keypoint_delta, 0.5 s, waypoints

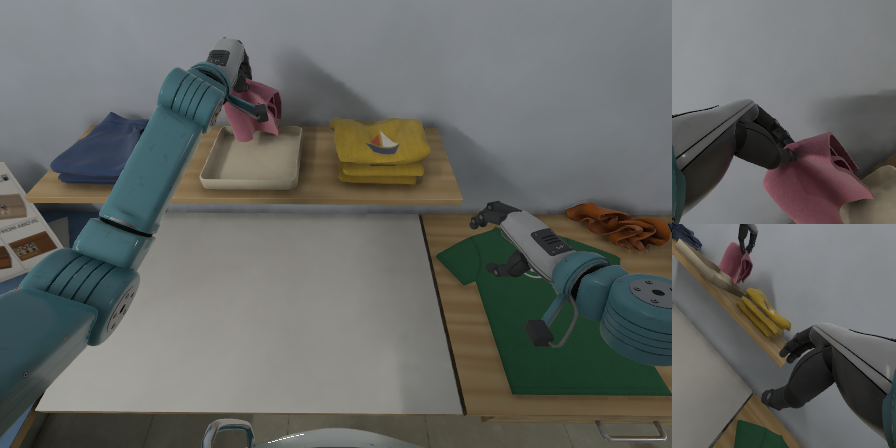R 250 415 306, -13 87 48, -23 -50 83, 59, tips 15 10 124, 21 84 125, 4 84 125. L -180 284 617, 1 71 70, -1 70 -71, 3, tips 13 -36 125, 20 -54 125, 5 -55 127. Base. Head 0 50. Camera 793, 0 76 65, 100 0 0

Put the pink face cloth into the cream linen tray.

R500500500502502496499498503t500500500i500500500m500500500 L500545487500486516500490507t505470487i500517493m500512494 E500499
